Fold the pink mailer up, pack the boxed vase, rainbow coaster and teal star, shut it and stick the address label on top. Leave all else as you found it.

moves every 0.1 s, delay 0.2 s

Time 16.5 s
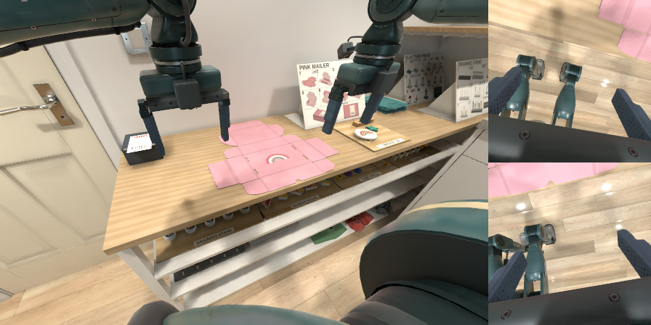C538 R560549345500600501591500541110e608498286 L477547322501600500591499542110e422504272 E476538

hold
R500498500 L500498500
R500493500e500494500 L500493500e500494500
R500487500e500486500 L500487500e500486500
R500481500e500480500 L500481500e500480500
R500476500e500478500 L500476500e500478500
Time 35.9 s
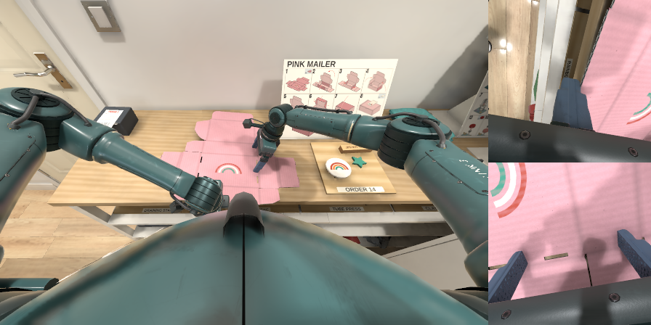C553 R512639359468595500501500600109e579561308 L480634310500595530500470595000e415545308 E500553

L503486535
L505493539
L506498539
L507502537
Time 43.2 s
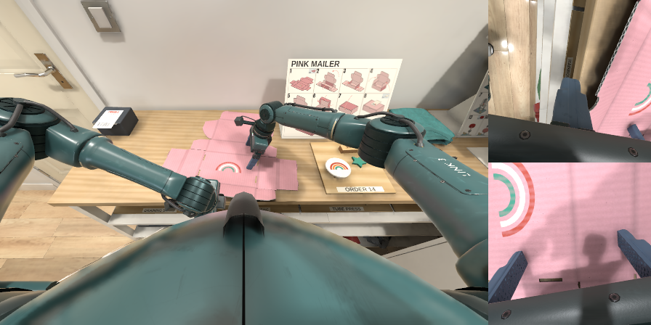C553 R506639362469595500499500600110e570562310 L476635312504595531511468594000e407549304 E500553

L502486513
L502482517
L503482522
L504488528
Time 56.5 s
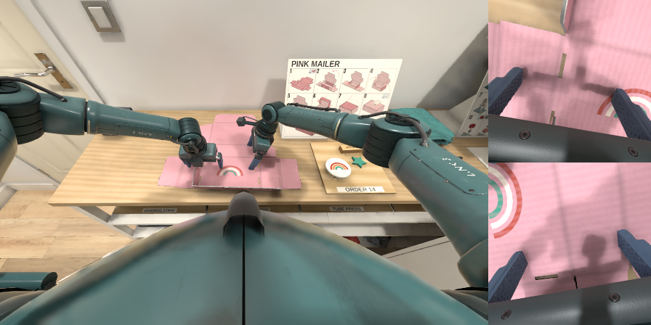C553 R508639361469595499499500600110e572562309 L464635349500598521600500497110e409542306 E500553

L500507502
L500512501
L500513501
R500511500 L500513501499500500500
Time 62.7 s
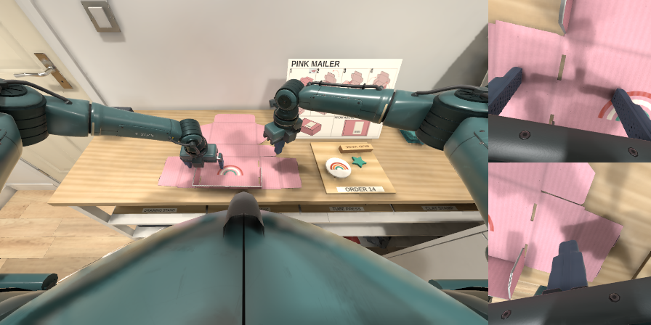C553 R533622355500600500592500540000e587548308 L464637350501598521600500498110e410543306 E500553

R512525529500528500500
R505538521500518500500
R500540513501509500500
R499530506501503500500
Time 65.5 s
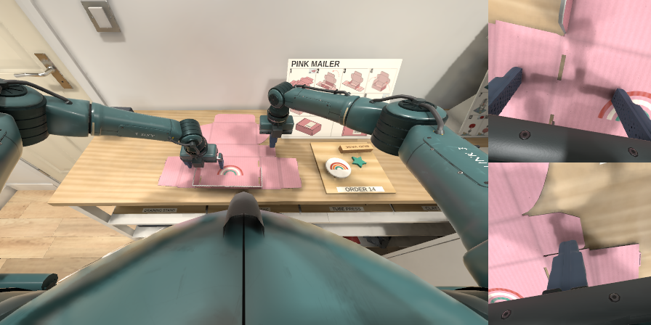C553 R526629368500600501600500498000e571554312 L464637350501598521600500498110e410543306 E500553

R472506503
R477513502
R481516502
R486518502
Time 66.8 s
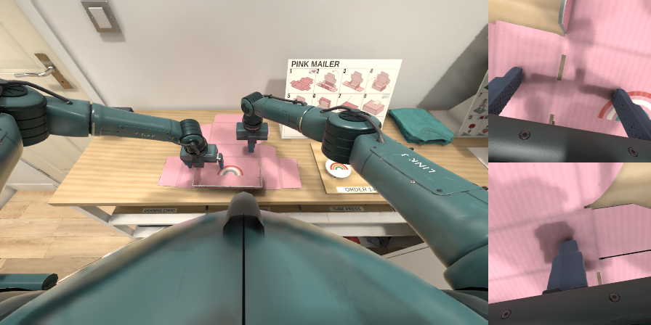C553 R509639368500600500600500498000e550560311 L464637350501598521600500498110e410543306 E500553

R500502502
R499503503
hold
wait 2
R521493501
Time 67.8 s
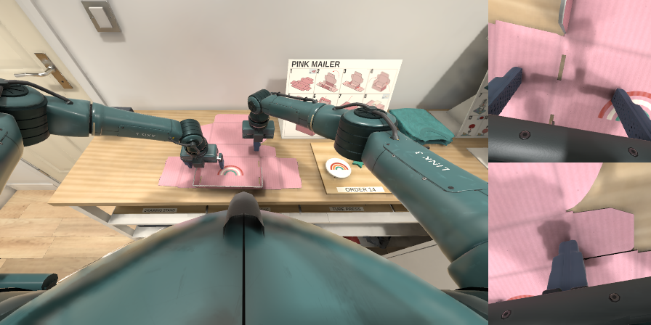C553 R519635368500600501600500498000e565557312 L464637350501598521600500498110e409543306 E500553

R538517500
R521519501
R505515502
R493509502
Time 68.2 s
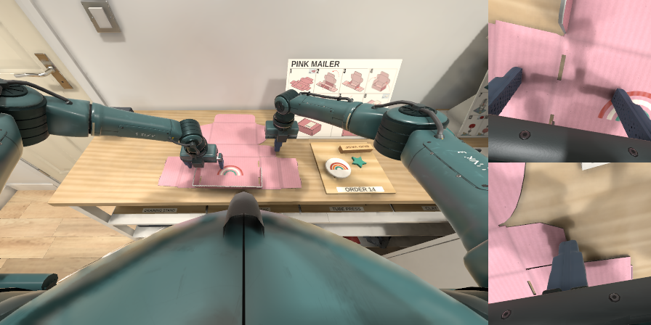C553 R537639368500600501600500498000e576558310 L464637350501598521600500498110e410543306 E500553

R490503502
R490498501
R493492501
R495486501
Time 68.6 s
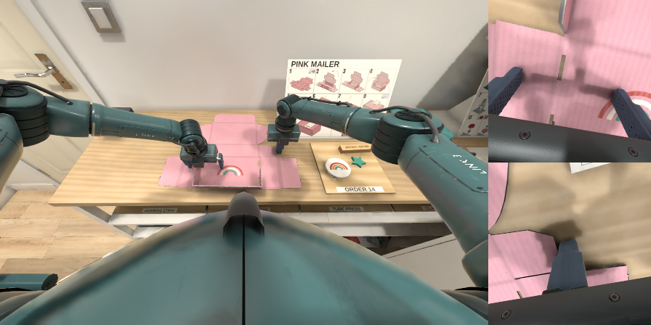C553 R536641368500600500600500498000e574559310 L464637350501598521600500498110e410543306 E500553

R493483501
R491483501
R491486501
R498499501
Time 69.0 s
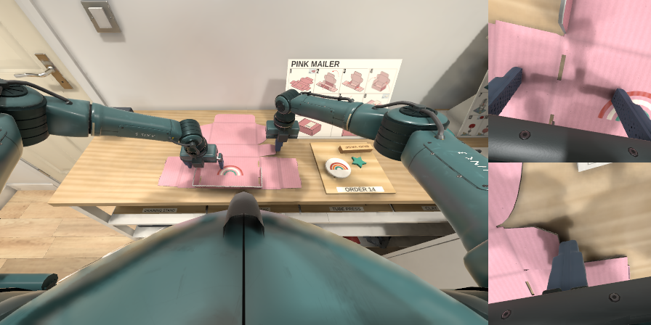C553 R535635368501600501600499498000e575556310 L464637350501598521600500498110e410543306 E500553

R506513501
R509522501
R506523501
R503515502
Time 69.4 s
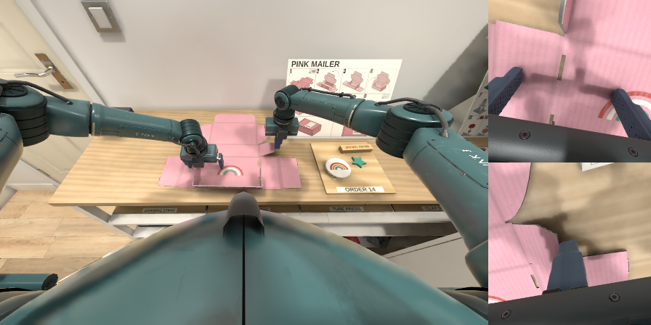C553 R535635368500600501600500498000e576558310 L464637350501598521600500498110e410543306 E500553

hold
hold
hold
R498502502
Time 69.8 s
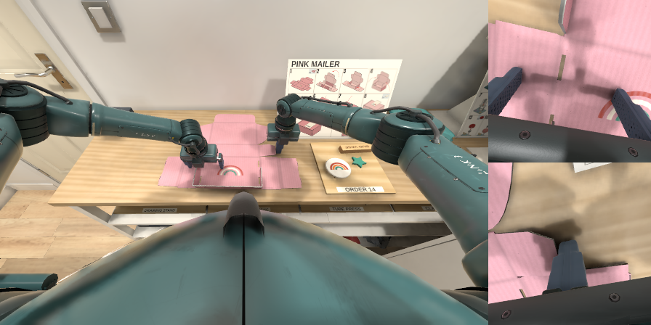C553 R537640368500600501600500498000e575559309 L464637350501598521600500498110e410543306 E500553

R496500502
R491491502
R487481502e497487505
R480478502
R474481501
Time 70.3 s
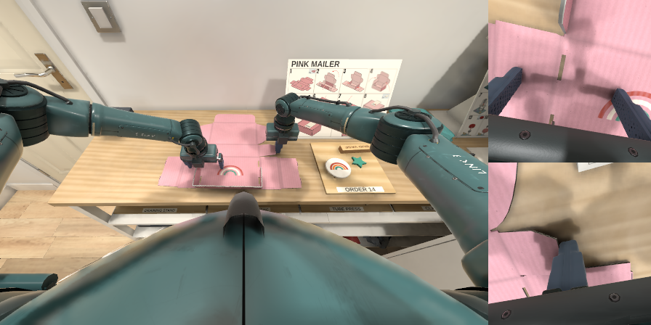C553 R535637368501600500600500497000e574557310 L464637350500598521600500498110e410543306 E500553

R465487501
R459495502
R463503502
R472507502
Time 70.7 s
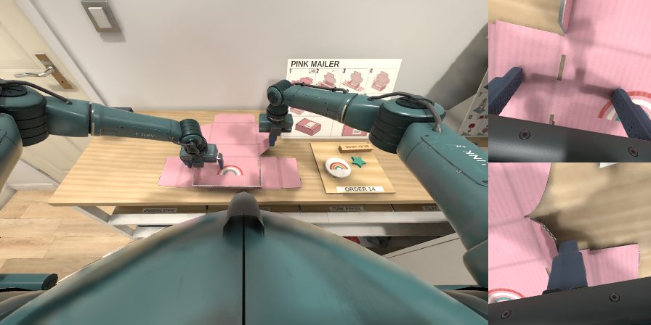C553 R523629369500600501600500498000e566554313 L464637350501598521600500498110e409543306 E500553

R477513502
R481517502
R485519502
R490518502
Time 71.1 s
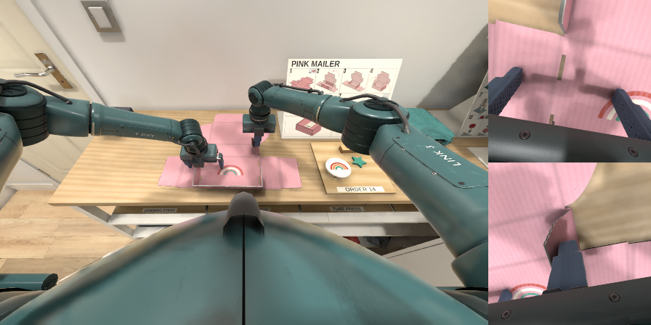C553 R512632369500600500600500498000e555557312 L464637350501598521600500498110e410543306 E500553

R494515502
R497511502
R499507502
hold
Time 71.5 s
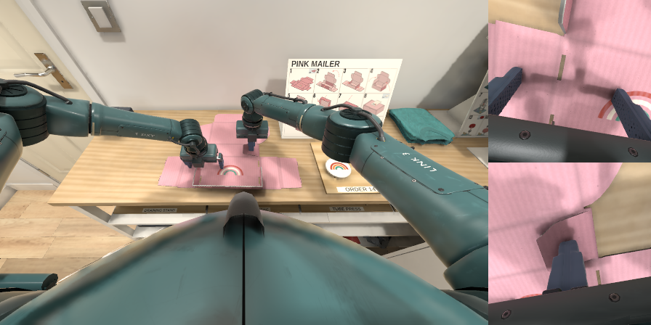C553 R509638369500600500600500498000e549560311 L464637350501598521600500498110e410543306 E500553

hold
R500494501500488500540
R500484500500475500540e513487506
R501477500500469499540
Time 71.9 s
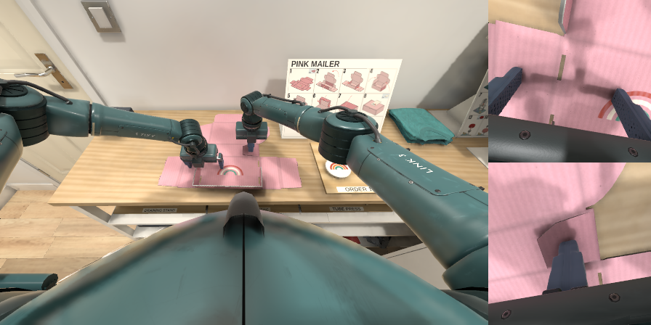C552 R508638369500600500600500499000e550560311 L464637350501598521600500498110e410543306 E500553

R501477499499469499540
R502482500499469499540
R502488501500470500540
R503492501500469500540
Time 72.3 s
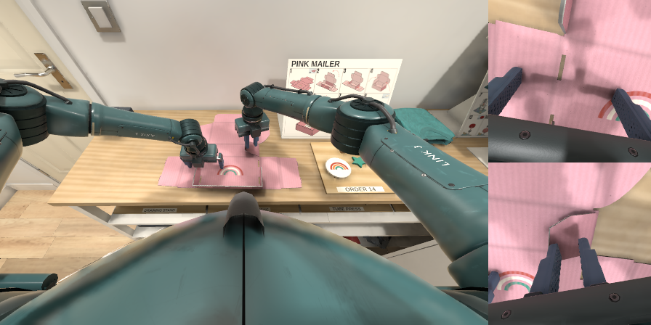C553 R508629368500600500591500542032e555554313 L464637350501598521600500498110e410543306 E500553

R503494501500470499540
R503495502500469499540
R503496503501469499540e506493501
R503497503501470499538
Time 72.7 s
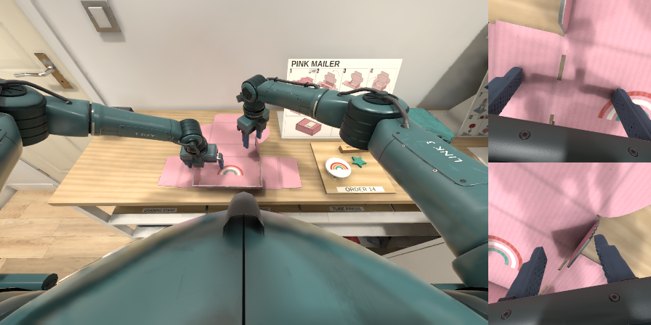C553 R510625368500600502563499577068e558552313 L464637350501598521600500498110e410543306 E500553

R504498502500470499500
R504500502500470499500
R505504503500471499500
R513523503500481500500
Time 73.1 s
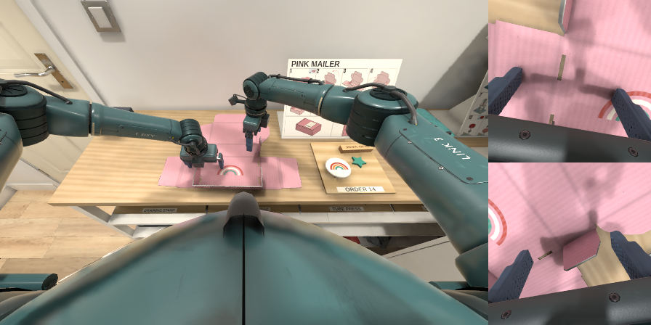C553 R511623369500600503524497597104e560551314 L464637350501598521600500498110e410543306 E500553

R521540501
R517533491e517512496
R505510481499500500500
R500489479495500500500
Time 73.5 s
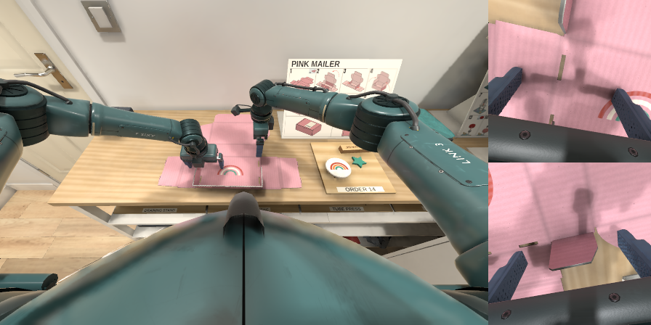C553 R518633368500600503502497600110e565556312 L464637350501598521600500498110e409543306 E500553

R500480483491500500500
R499479482489500500500
R498482478489500500500
R498488475491500500500
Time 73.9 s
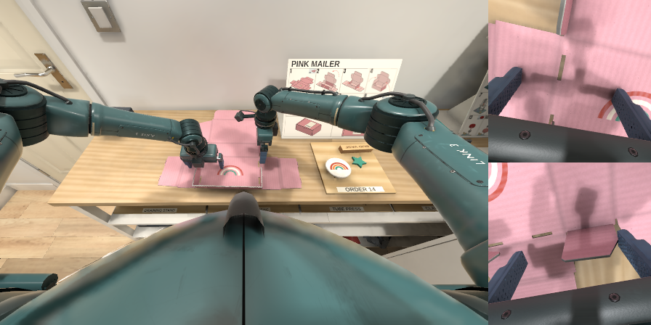C553 R518628361499600497502503600110e570552312 L464637350501598521600500497110e410543306 E500553

R498494474493500500500
R498500472e512498498
R498506471e511499498
R499512472
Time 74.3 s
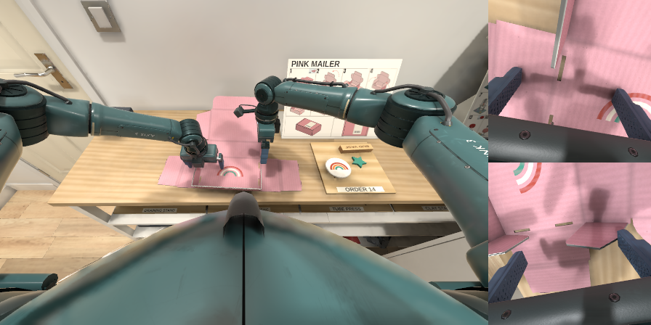C553 R517621353499600490502510599110e575549312 L465637350501598521600500496110e410543306 E500553

R500517474495499499500
R501521480498499499500
R501524486501500499490
R501523494499500499500
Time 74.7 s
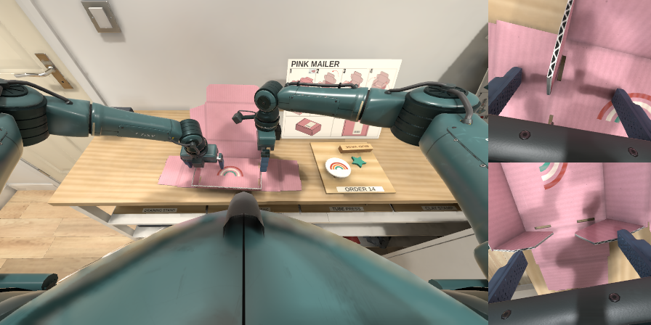C552 R516620344499600493502507600110e580548311 L465637350501598521600500496110e410543307 E500553

R501521501495500499474
R501520504496500499500
R501520504497500499479
R502519505497500499500
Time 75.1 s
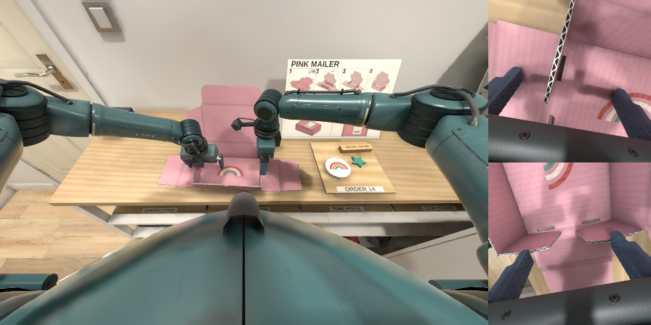C552 R516622343499600500502500600083e581549311 L465637350501598522600500496110e410544307 E500553

R501518505497500499485
R502518505
R502517504
hold
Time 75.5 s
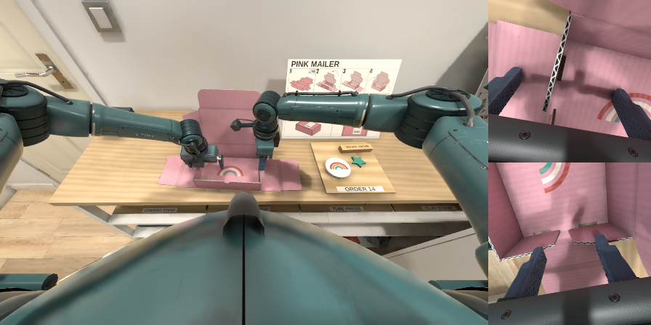C552 R515623344499600501502499600052e580550311 L465637350501598522600500496110e410543307 E500553

hold
R503517504499501499500
R503517504501501499492
R503517504502500499500
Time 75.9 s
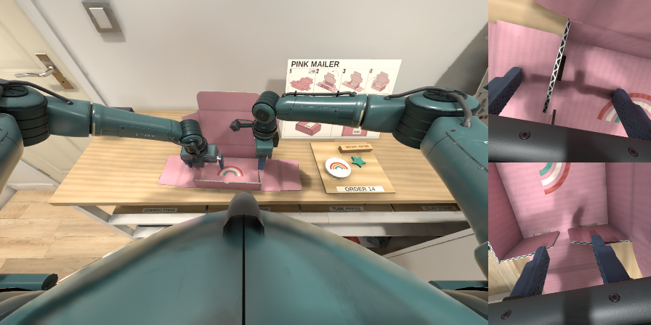C552 R515623344499600501502499600052e580550311 L465637351501598522600500496110e410544307 E500553

R503516504502500499488
R503515505503501499500
R503513505504501499500
hold
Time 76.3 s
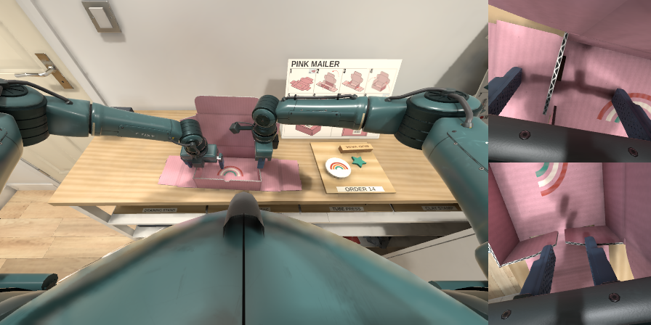C552 R515624344499600507501493600034e581550311 L465637350501598522600500496110e410543307 E500553

R503512504500501499500
hold
hold
L498506500499500500500
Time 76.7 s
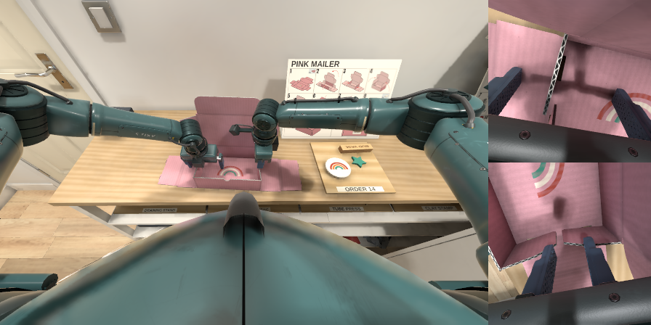C552 R515625345499599512502488599034e581550311 L465637350501598522600500496110e410543307 E500553

L498496499499501500460
L497478495496501500460e492482497
L495459492494501500460
R503512502499500499500 L490453491493500501460
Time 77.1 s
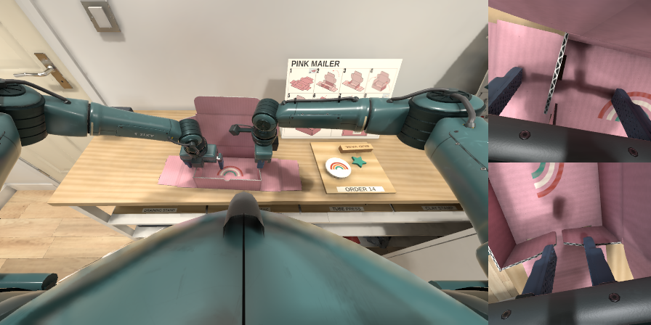C553 R515624344499599512502488599034e582549310 L464635349501598520600500495100e408540305 E500553

L484457491492500501460
L470473496493500501460
L457489501494500500460
L449498503494500500460
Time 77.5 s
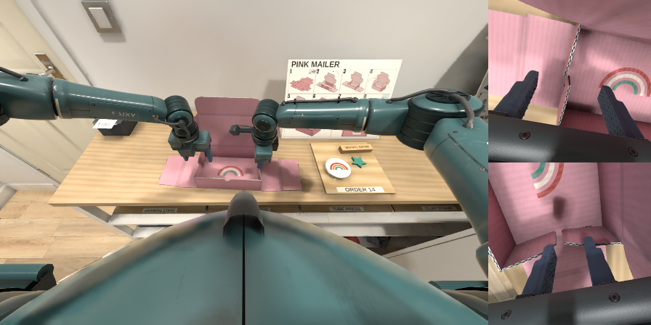C553 R515625345499599512502488599034e581550310 L459617345501599511600500494064e400531301 E500553

L448501504494500500460
L449505504495500501460
L452512504496500501467e486505487
L457524504e490508490
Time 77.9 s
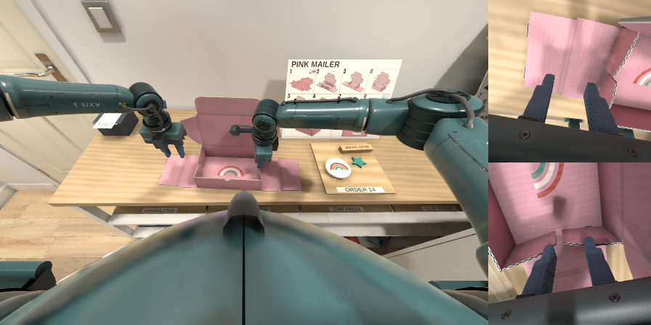C553 R515625345499599512502488599034e582550310 L438616345501600503600499494028e390532292 E500553

L465535504
L478544503
L489546503
L496537502
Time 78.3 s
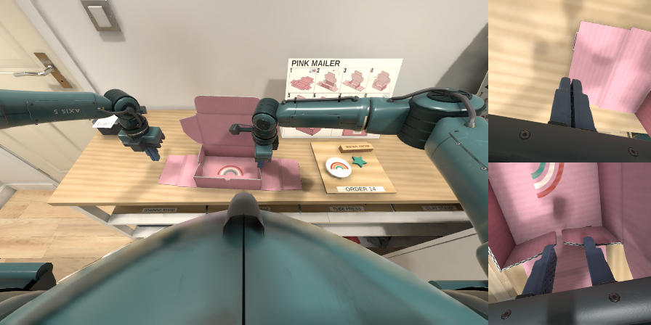C553 R515624345499599512502488599034e582549310 L421626346500600500600500494000e387537290 E500553

L499522501
L500510501
hold
R503512501
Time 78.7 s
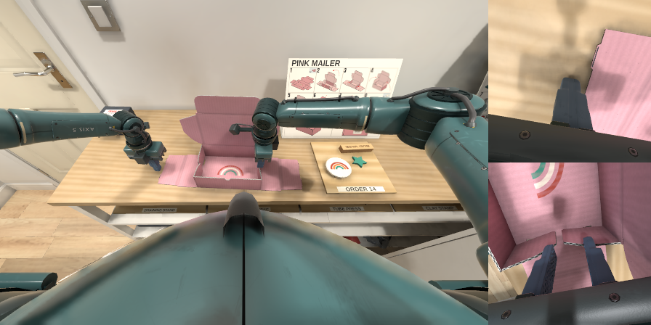C553 R515624345499599512502488599034e581549310 L419638346500600500600500494000e389542292 E500553

hold
L502505501
L507504502
L513502502500500499500
L515497502500500494500
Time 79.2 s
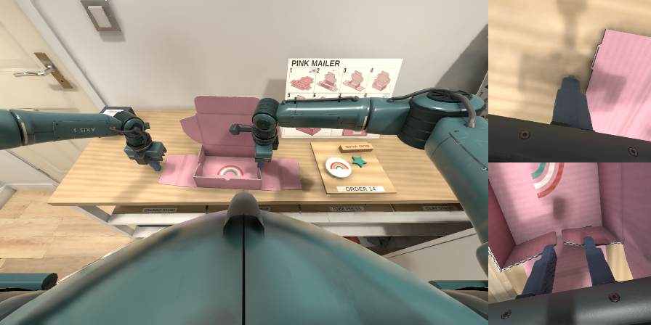C553 R515624345499599512502488599034e582549310 L419638346499600500600501494000e390542292 E500553

L509492502499500490500
L505485501499499485500
L507482501499500482500
L510478501499500480500
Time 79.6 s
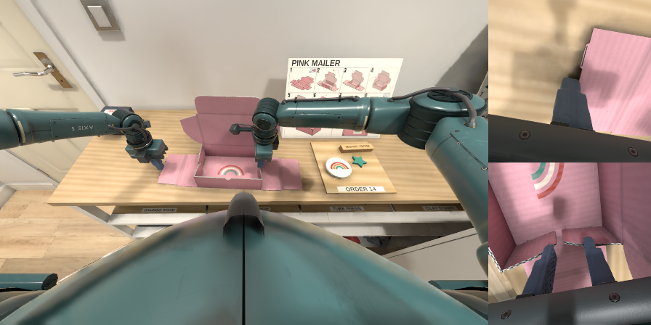C553 R515624345499599512502488599034e582549310 L423635346512599499599488495000e387542289 E500553

L513476501499500481500
L518472501499500483500e493497492
L524469500499500486500e495493494
L531468500e498490498
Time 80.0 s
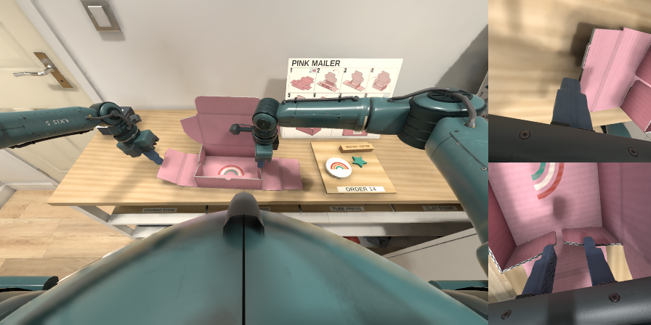C553 R515624345499599512502488599034e582549310 L427625346537593498593463496000e383542284 E500553

L531469499e502487504
L509476500500501507500
L481489502500501515500
L463516503501500520500
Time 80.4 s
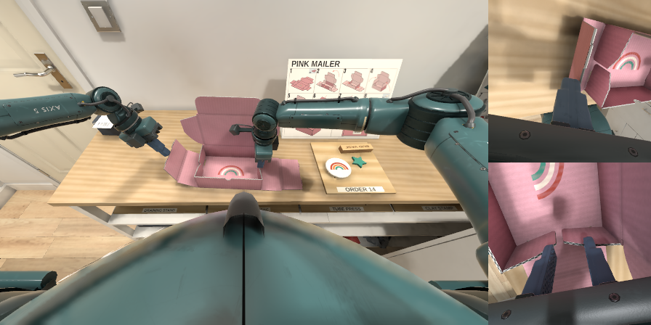C553 R515625345499599512502488599034e581550310 L436613346539592498592460495000e382538284 E500553

L459541504501500522500
L470556503501500522500
L485555502501500519500
L496536501501500512500
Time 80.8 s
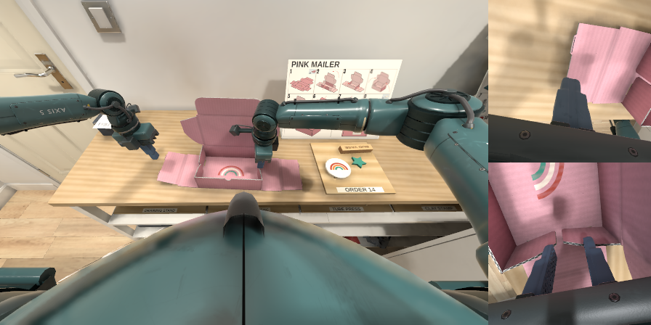C553 R515625345499599512502488599034e582550310 L421626347510599499599490495000e385539287 E500553

hold
L500502501
hold
hold
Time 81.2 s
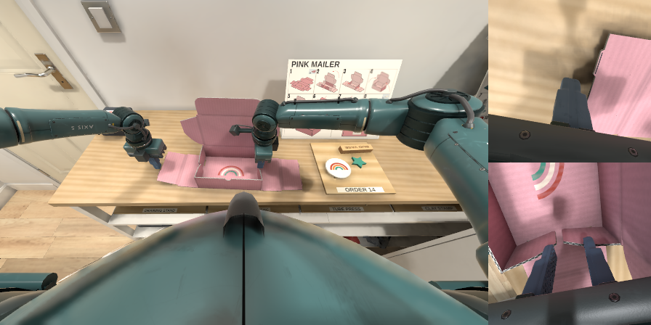C553 R515625345499599512502488599034e582550310 L420635347500600500600500495000e389542291 E500553

hold
hold
L501502501
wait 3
R503511500498500499510 L505503501
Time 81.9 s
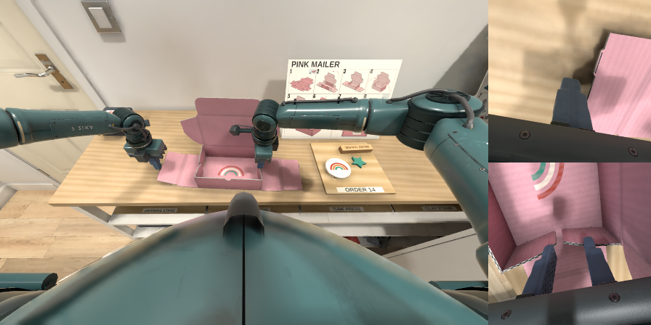C553 R515625345499599512502488599034e581550310 L420635347500600500600500495000e389542291 E500553

L510502501500500499500e503498503
L515489501499500492500e498495499
L519473501499499485510
L523465500499500481509
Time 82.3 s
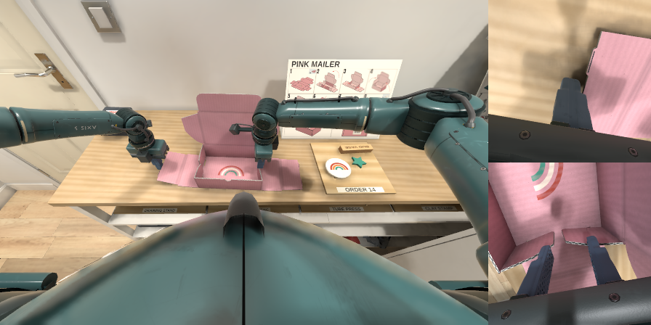C553 R515624345499599512502488599042e582549310 L424634346504600500600496495000e389540291 E500553

L527466500499500480527
L531472499498500481500
L535479499498500481527
L536489499498501480500
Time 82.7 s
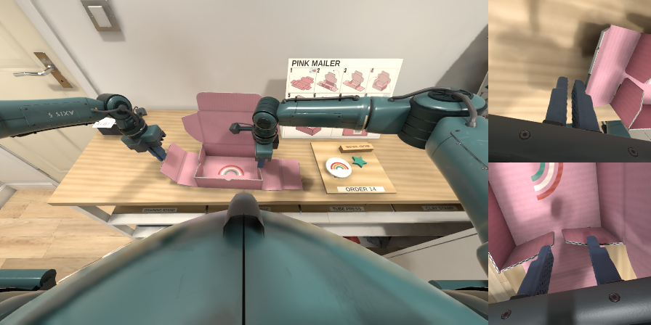C553 R515624345499599512502488599042e582549310 L434619346531595499595469496017e384539286 E500553

L536498499499501480523
L536507499499500480500
L535513499499500482511e507519505
L532514499499500491500
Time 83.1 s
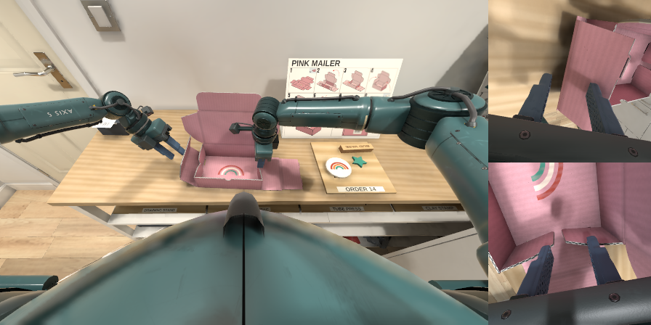C553 R515624345499599512502488599042e582549310 L449617345556583498583444496048e384545286 E500553

L530512499500500501500
L529508499500500510500
L526505499500500516495
L516510500501500519500
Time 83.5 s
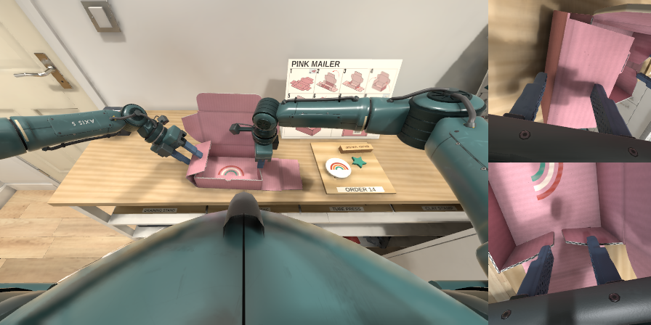C553 R515624345499599512501488599042e582549310 L461622345558581497581442496054e389547291 E500553

L505517501501500520493
R504508499 L500522501501500521500
R504504499498501498500 L500522501501500521496
R503503499 L499516501501500521500
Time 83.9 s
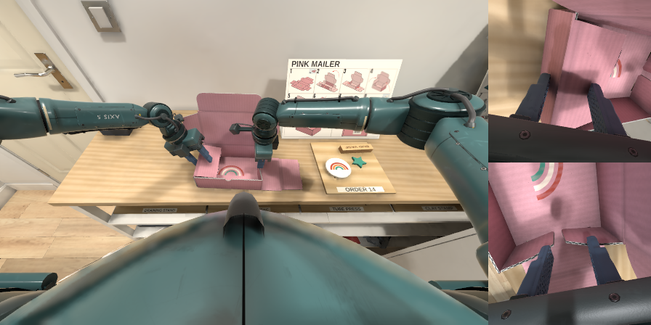C553 R515624345499599512502488599042e582549310 L465627345533594499594467496047e399541300 E500553

L499513500501500520497e532489519
L497508500501500517500e527491514
L495504501500501512476e518493508
L492502501500500506500
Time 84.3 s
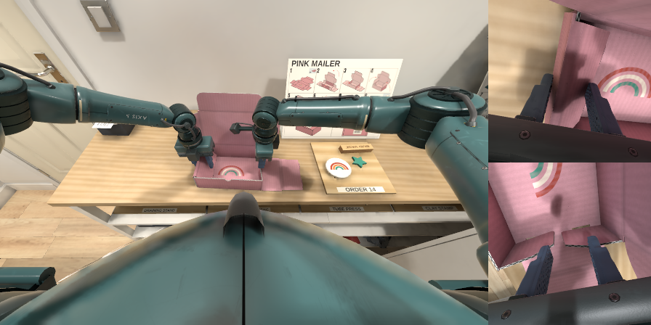C553 R515624345500599511502489599043e581549310 L465631344506600500600494495040e411536306 E500553

L493500501500500502490
L494499500500500500490
L493500500500500501490
L494501501500500501490
